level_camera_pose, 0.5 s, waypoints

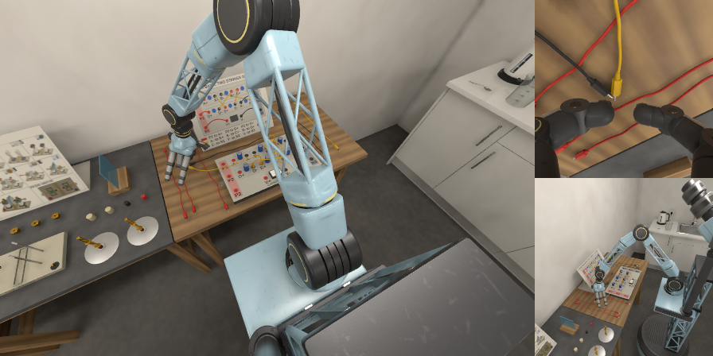R -367 723 581, -20 98 -2, -24 -7 -97, 18, tips 0 -22 158, 30 125 157, 0 20 160, -30 124 158. Base. Camera 789, 0 83 56, 100 0 0
R408681395480598498476493403018t500500500i500500500m500500500r500500500 B500500500

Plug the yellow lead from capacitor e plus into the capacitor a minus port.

R412696395480598500469493405018r500501499
